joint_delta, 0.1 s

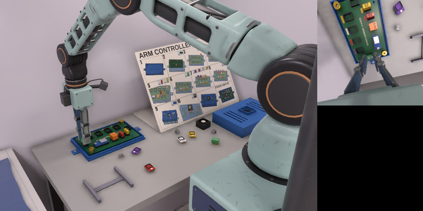R joints -16 65 -8 65 9 50 98, 644 133 49, 0 0 -100, -100 1 0, 23. Torso joints 409. Base. Camera -210 448 598, 72 -52 -45, -59 -81 -1

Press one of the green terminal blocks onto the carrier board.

R502519501488501495500477 B500500500
